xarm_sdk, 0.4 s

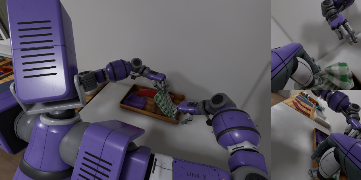R 447 -316 914, 5 16 -99, 26 95 17, 22, tips 15 28 124, 24 65 125, 6 66 125, -10 40 66. L 605 -187 947, 0 -45 -89, -1 89 -45, 3, tips 15 -31 125, 24 -47 125, 9 -50 127, -10 -43 56. Base. Camera -58 -320 1468, 71 34 -61, 41 -91 -3
right.set_servo_cartesian([447.1, -316.3, 914.0, 170.3, 0.1, 164.5])
right.set_gripper_position(196)
right.move_thumb(14.9, 28.3, 124.1)
right.move_index(23.9, 65.4, 125.5)
right.move_middle(6.5, 65.6, 125.1)
right.move_ring(-10.0, 40.2, 65.7)
left.set_servo_cartesian([605.4, -186.7, 946.8, -153.3, -0.4, -179.4])
left.set_gripper_position(23)
left.move_thumb(14.6, -30.9, 125.2)
left.move_index(24.4, -47.3, 124.7)
left.move_middle(8.6, -49.7, 127.2)
left.move_ring(-10.1, -43.1, 55.6)
base.move(0.0, 0.0, 0.0)

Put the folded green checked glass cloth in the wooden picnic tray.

right.set_servo_cartesian([447.1, -316.5, 914.0, 170.3, 0.1, 164.5])
right.set_gripper_position(195)
right.move_thumb(14.9, 28.4, 124.1)
right.move_index(24.0, 65.9, 125.3)
right.move_middle(6.5, 65.8, 125.1)
right.move_ring(-10.0, 40.3, 65.5)
left.set_servo_cartesian([604.6, -168.5, 930.2, -154.3, -0.2, -179.6])
left.set_gripper_position(0)
left.move_thumb(17.1, -52.8, 118.2)
left.move_index(20.7, -38.3, 121.1)
left.move_middle(5.4, -38.2, 121.0)
left.move_ring(-10.1, -43.2, 55.5)
base.move(-0.1, 0.0, 0.0)
